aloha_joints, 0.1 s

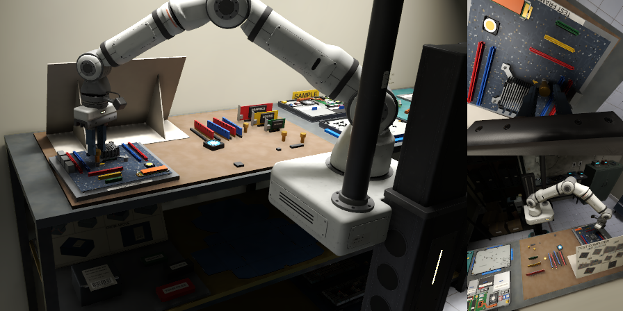R joints -52 54 68 2 56 -162, 478 541 935, 0 3 -100, -54 84 3, 26. Torso joints 554. Base. Camera -696 832 1430, 78 -48 -39, -50 -86 6
[-0.906, 0.949, 1.193, 0.026, 0.977, -2.827, 0.24, 0.554, 0.000, 0.000, 0.000]

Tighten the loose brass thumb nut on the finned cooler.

[-0.905, 0.949, 1.193, 0.027, 0.978, -2.845, 0.24, 0.554, 0.000, 0.000, 0.000]
